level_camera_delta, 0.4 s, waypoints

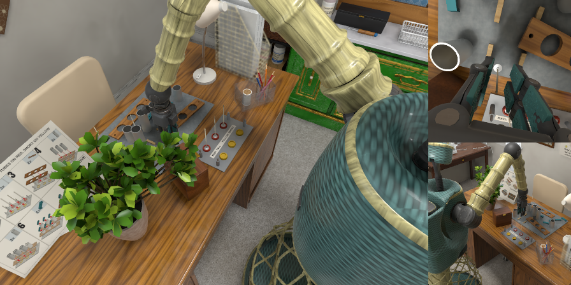R -201 845 671, 0 100 0, 51 0 86, 28. Base. Camera 942, -2 80 59, 100 3 0

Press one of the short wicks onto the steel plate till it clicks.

R499499499500500500473 B500500500
